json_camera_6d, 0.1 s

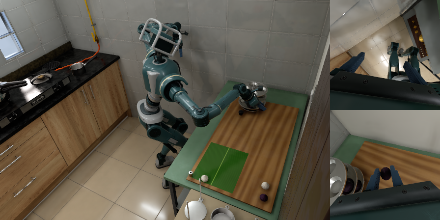R 592 -20 1503, 79 47 39, 3 61 -79, 29. L 110 -463 2001, 12 78 61, 27 57 -78, 110. Base. Camera 1143, -12 -78 -61
{"right": {"position": [0.592, -0.020, 1.503], "rotation": [0.615, -0.636, -0.466, 0.031, 0.610, -0.792], "gripper": 0.029}, "left": {"position": [0.110, -0.463, 2.001], "rotation": [0.954, -0.262, 0.146, 0.274, 0.567, -0.777], "gripper": 0.110}, "base": [0.000, 0.000, 0.000]}

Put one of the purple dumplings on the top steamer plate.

{"right": {"position": [0.578, -0.064, 1.531], "rotation": [0.618, -0.611, -0.495, -0.012, 0.622, -0.783], "gripper": 0.028}, "left": {"position": [0.110, -0.463, 2.001], "rotation": [0.954, -0.262, 0.145, 0.274, 0.566, -0.777], "gripper": 0.110}, "base": [0.000, 0.000, 0.000]}
